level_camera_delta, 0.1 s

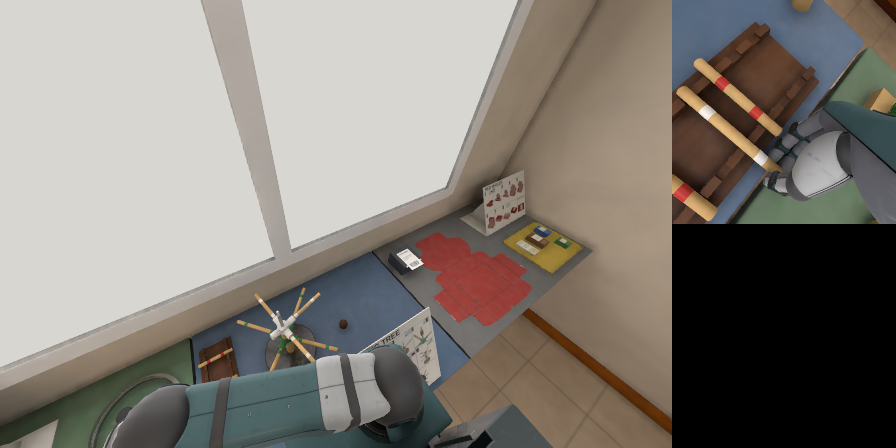R -404 941 40, -23 81 54, 45 58 -68, 9, tips 15 34 125, 24 59 125, 7 58 126. Base. Camera 966, 0 67 74, 100 0 0

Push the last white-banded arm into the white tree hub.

R500500500500500500491t501504498i499499499m499498498
